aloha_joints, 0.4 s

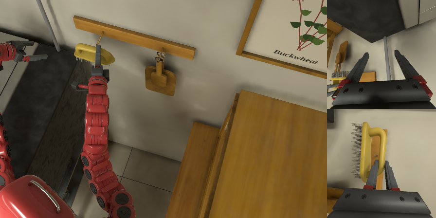R joints 4 22 -30 22 -35 -24 83, 776 101 1530, 93 35 -11, 12 0 99, 17. L joints 46 33 -7 10 41 -35 -37, 760 376 1426, 63 -34 -70, 47 88 0, 77. Torso joints 885. Camera 65 -344 2834, 39 10 -92, 29 -96 2
[0.803, 0.569, -0.127, 0.170, 0.718, -0.607, -0.646, 0.97, 0.066, 0.377, -0.522, 0.382, -0.614, -0.414, 1.452, 0.22, 0.885]

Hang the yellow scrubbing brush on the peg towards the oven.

[0.803, 0.569, -0.127, 0.170, 0.718, -0.607, -0.645, 0.97, 0.117, 0.416, -0.457, 0.317, -0.513, -0.373, 1.624, 0.00, 0.885]
